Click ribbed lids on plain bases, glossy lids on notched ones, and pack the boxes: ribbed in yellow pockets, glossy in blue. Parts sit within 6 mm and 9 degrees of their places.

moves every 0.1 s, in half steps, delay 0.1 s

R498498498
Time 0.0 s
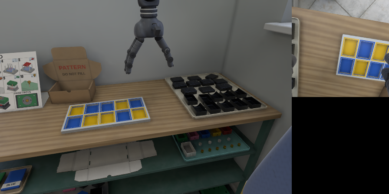C530 R501560419500600500404500471152t500408677i515590678m485590678e606442426

B500500502
B500501507
B500502514
B499502521
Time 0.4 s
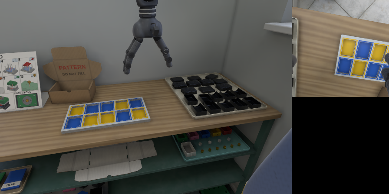C530 R499560418500600500405500469152t500408677i515590678m485590678e604442426

B499502528
B499503535
B499505541
B499505547
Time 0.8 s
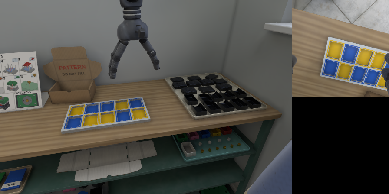C530 R485560408500600500408500461152t500408677i515590678m485590678e591442426

B498505553
B498506559
B498507563
B498507568
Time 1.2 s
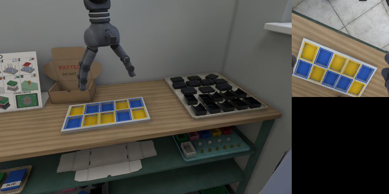C530 R462560387500600500416500446152t500408677i515590678m485590678e564442422

B498508572
B498508576
B497508579
B497508581
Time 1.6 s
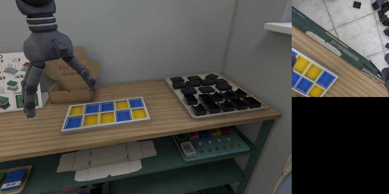C530 R436560353500600500430500429152t500408677i515590678m485590678e530442411

B497509583
B497509584
B497509585
B498508585
